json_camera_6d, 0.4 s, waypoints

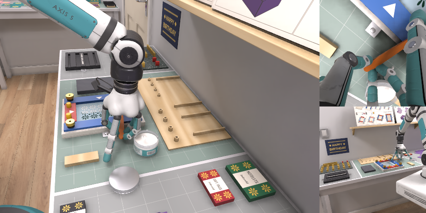R -108 76 663, -15 81 56, 99 8 15, 11, tips 0 -14 146, 94 -31 144, 8 11 145, -8 11 145, -99 -32 141. Base. Camera 462, 6 -84 -55
{"arm": {"position": [-0.108, 0.076, 0.663], "rotation": [-0.080, -0.578, 0.812, 0.986, 0.077, 0.151], "gripper": 0.011, "thumb": [0.000, -0.014, 0.146], "index": [0.094, -0.031, 0.144], "middle": [0.008, 0.011, 0.145], "ring": [-0.008, 0.011, 0.145], "little": [-0.099, -0.032, 0.141]}, "base": [0.000, 0.000, 0.000]}

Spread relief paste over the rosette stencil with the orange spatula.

{"arm": {"position": [-0.119, 0.079, 0.659], "rotation": [-0.187, -0.567, 0.802, 0.970, 0.023, 0.243], "gripper": 0.021, "thumb": [0.000, 0.020, 0.117], "index": [0.099, -0.032, 0.140], "middle": [0.003, -0.019, 0.125], "ring": [-0.005, -0.013, 0.130], "little": [-0.101, -0.033, 0.140]}, "base": [0.000, 0.000, 0.000]}
